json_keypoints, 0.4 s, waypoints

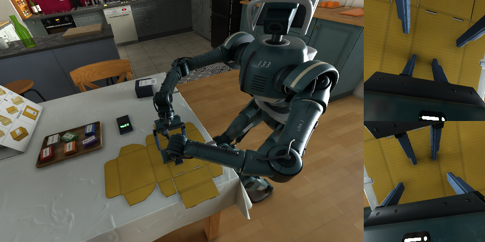R 532 46 796, 6 36 -93, 100 -1 6, 110. L 544 110 778, 0 -48 -88, -100 2 -1, 40. Base. Camera 625 580 1392, -21 -73 -66, -93 35 -9
{"right": {"points": [524.8, 3.4, 908.2, 467.1, 47.0, 792.4, 596.9, 45.6, 800.2]}, "left": {"points": [544.1, 166.7, 883.4, 513.7, 110.0, 777.7, 573.7, 109.0, 778.1]}, "base": [0.0, 0.0, 0.000]}

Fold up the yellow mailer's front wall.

{"right": {"points": [528.8, 4.0, 899.1, 471.2, 47.7, 783.4, 601.0, 46.1, 791.2]}, "left": {"points": [542.6, 164.9, 870.1, 510.9, 109.6, 764.0, 571.3, 108.3, 763.9]}, "base": [-0.1, -0.2, 0.000]}
